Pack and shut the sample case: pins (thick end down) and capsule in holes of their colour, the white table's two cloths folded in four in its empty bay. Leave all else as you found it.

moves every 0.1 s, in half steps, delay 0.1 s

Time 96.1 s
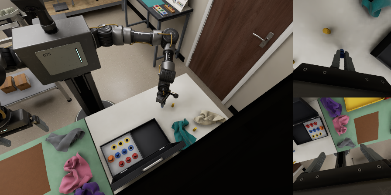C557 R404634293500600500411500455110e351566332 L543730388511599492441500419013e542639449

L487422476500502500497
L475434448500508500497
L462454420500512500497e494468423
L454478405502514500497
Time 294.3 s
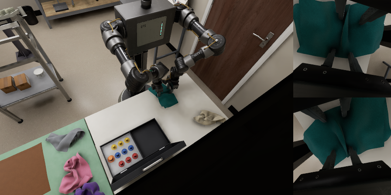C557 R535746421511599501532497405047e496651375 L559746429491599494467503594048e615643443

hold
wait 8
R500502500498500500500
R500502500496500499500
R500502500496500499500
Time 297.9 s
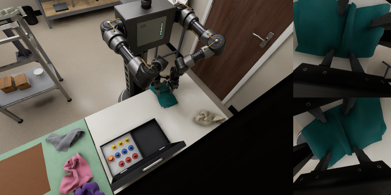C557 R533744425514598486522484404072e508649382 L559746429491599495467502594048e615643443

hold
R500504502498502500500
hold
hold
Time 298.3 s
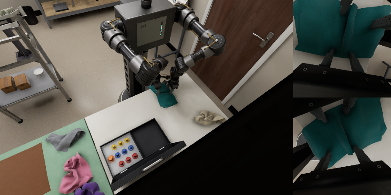C557 R533744425514598486520483403072e510647384 L559746429491599495467502594048e615643443

hold
hold
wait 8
L503504496
L505504493498498500500
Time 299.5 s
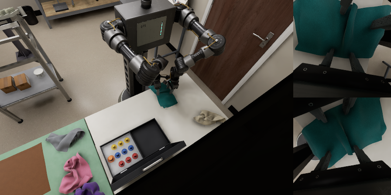C557 R533744425514598486520483403072e510647384 L559746429491599495467502594048e615643443

L507504491498496500500
L508504489
L508504487500496500500
L508504487498496500500
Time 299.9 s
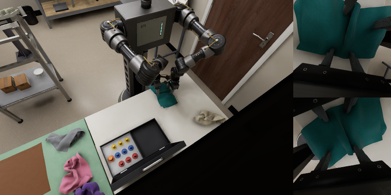C557 R533744425514598486520483403072e510647384 L560746428491599494466502594048e616643443

L508504487498494500500
L508504489
hold
R500504500
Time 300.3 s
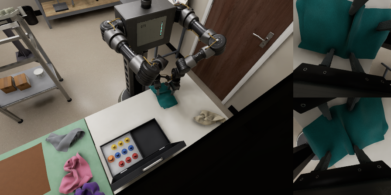C557 R533744425514598486520483403072e510647384 L561746426491599494463502593048e616643444

hold
hold
hold
hold
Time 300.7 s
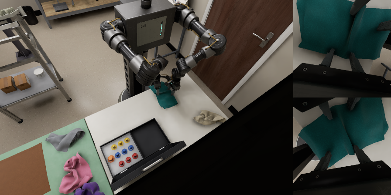C557 R533744425514598485520483403072e510647384 L561746426491599494463502593048e616643444

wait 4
R500496500 L502496498
R500486500 L502486498
R502472498 L501470496
R503462496498498500500 L501460496496500499503e500462498
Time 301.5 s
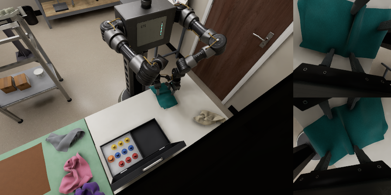C557 R533743425514598485520483404072e510645384 L561744425491599494463502593048e617641444

R503464490496496497500e508448503 L505460491492498497500
R506472485494494497500e511446508 L510466483486498496505
R509482479492494497500e507460507 L513478478482498496500
R511488477492492497500e500482500 L513486478480498497503
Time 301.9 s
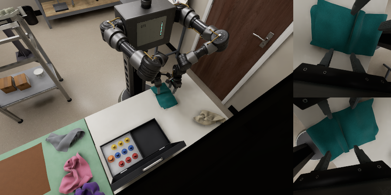C557 R534736423516597483522480405072e512635385 L562737423493599487462509592053e618635444

R514492470491490495500e491492493 L513492476482498498500
R517494460487488492500e487494490 L513492476480498495503
R518498456487488490500e487498488 L515496476480498495500
R520494454485486490500 L515492476478498495503
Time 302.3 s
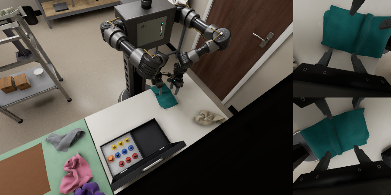C557 R537735416521595477528472408072e510634383 L565735418496596474461522589059e619634445

R522494453485486490500 L518494474478498495500
R523492451483484488500 L516492474478498495503
R525492447484484486500 L518490470476496495500
R526492445484482486500 L516490470476496495504
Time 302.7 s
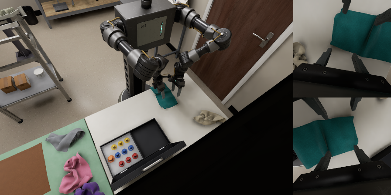C557 R543733405532589469535458416072e504634379 L569733412500591458461539583065e621635446

R526492445484482484500 L518492470474496495500
R528492445484484484500 L518492470474496495500
R525492451486486486500 L518492474478496497500
R522492459489488488500e443516470 L515492478482496498503
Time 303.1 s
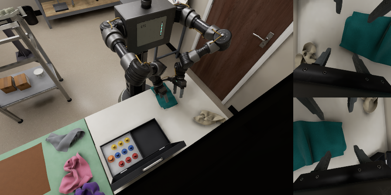C557 R548732394545582464540446426072e493638373 L572732406504583444460553575069e623638448

R514494470493490489500e450508479 L512494483486498498500
R509496481495494491500e466508483 L506496489490500497500
R503498492 L503496494494500499500
hold
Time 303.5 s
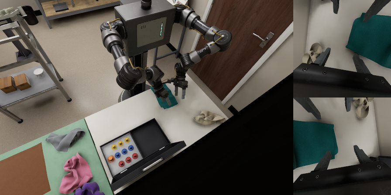C557 R550730390551578464540441430072e486639370 L574730404506578438460559570072e624639449

hold
L500500502
R500500500
B497500500
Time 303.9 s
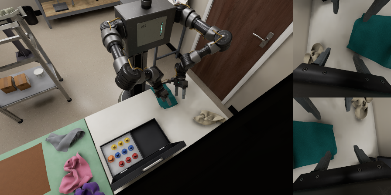C557 R550731390551578464540441430072e486639370 L574731404506578438460559570072e625640449

B489500500
B476500500
B464500500
B453500500
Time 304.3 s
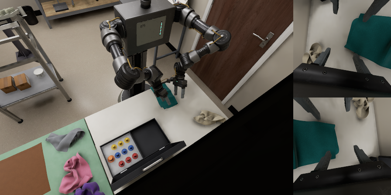C557 R546731397550579464540442429072e481639377 L570731411505578438460558570072e620640457

B444500500
B437500500
B435500500
B434500501
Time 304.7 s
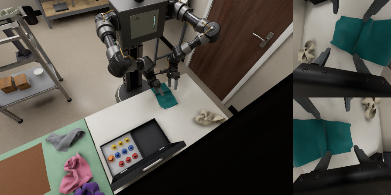C557 R533731419551578464540441429072e469639399 L557731433505578438460559570072e608640479

B436500501
B440500500
L500502498 B447500500
B455500500
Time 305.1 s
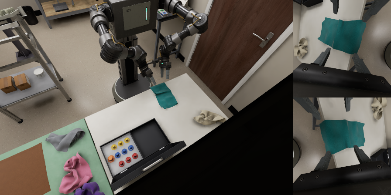C557 R521730440551578463540441430072e456639422 L546730454506578437460559570072e595640501

B466500500
B479500500
B491500500
hold
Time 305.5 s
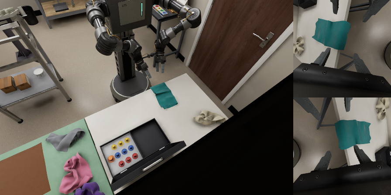C557 R515730451551578463540441430072e451639431 L539730465506578437460559570072e590640510

hold
hold
hold
hold
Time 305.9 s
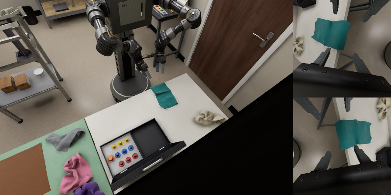C557 R516731450551578464540441430072e451639430 L540731464506578438460559570072e590640510

hold
hold
hold
Le514530514
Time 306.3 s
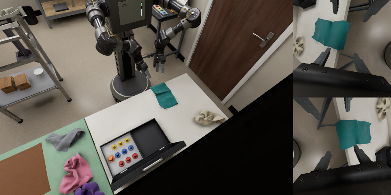C557 R515731450551578464540441430072e451639430 L540731464506578438460559570072e590640510

Le527558526
Le530576534
Le524576533
Le516582534
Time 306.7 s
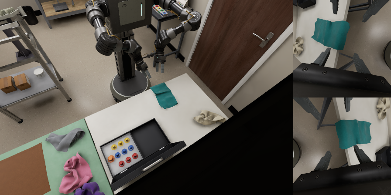C557 R515731451551578464540441430072e451639430 L539731465505578438460559570072e595653516

Le510582534
L498500500e504578531
Le496578530
Le492576529
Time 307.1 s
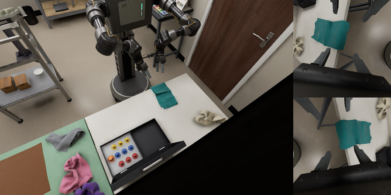C557 R515731450551578464540441430072e451639430 L539731464505578438460559570072e596668522

Le491554521
hold
L500500500
hold
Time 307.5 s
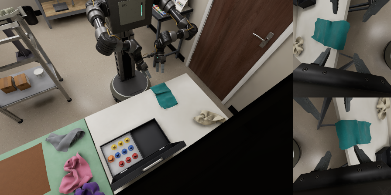C557 R515731451551578464540441430072e451639430 L540731465506578438460559570072e595675525

hold
hold
Re488518496
Re473544492
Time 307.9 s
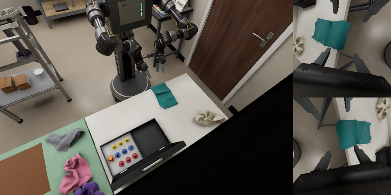C557 R516731451551578464540441430072e450640430 L540731465506578438460559570072e595675525

Re461566491
Re458576494
Re460578499
Re465578505
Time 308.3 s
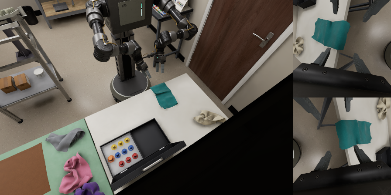C557 R515731450551578464540442429072e442654429 L539731464506578438460559570072e595675524

Re470576510
Re474578515
Re477578521
Re483568520
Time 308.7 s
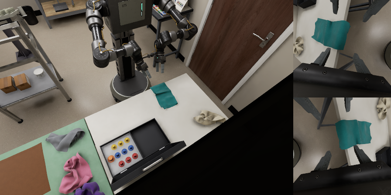C557 R515731450551578464540442429072e437670432 L540731464506578438460559570072e595675525

hold
hold
hold
hold
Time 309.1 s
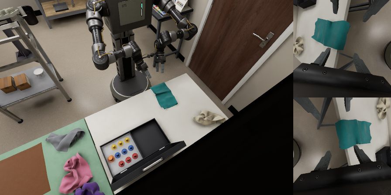C557 R515731450551578464540441430072e436674433 L540731464506578438460559570072e595675524

hold
R500500500498498498500 L500500500498502500500
R500502500497498496504e482504500 L500502498494502499504e510502513
R502506500493494491500e462518501 L498506498488506498500e518514533
R504508499490492487507 L497506496484508498507
